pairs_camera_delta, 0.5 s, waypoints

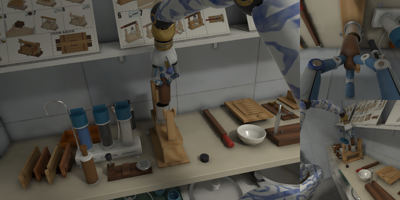R 51 -75 813, 5 67 74, -94 -22 27, 18, tips 0 -17 146, 14 8 145, -14 8 145. Camera 585, -11 -90 -43

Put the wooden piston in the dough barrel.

position x=-10 y=+2 z=+6 rotation rx=+0.2 ry=-0.1 rz=+0.2 grip=-15 thumb thumb_x=+0 thumb_y=+11 thumb_z=-5 index index_x=-13 index_y=-7 index_z=-7 middle middle_x=+12 middle_y=-9 middle_z=-7
